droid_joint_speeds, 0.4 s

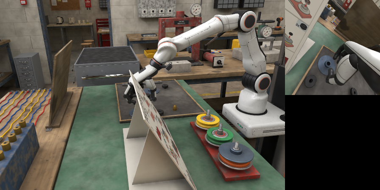R joints -9 18 92 -23 40 9, 729 104 53, -2 0 -100, 100 -4 -2, 27, tips 24 33 155, 23 100 156, 9 62 106, -14 57 94, -30 55 84. Torso joints 347. Base. Camera 854 1090 501, -12 -92 -37, -99 14 -3

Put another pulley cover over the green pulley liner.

[0.01, 0.03, 0.00, 0.03, -0.04, -0.02, 0.80, 0.000, 0.000, 0.000, 0.000, 0.000, 0.000, 0.000, 0.000, 0.000, 0.000, 0.000, 0.000, 0.000, 0.000, 0.000, 0.000, 0.000, 0.000, 0.000]
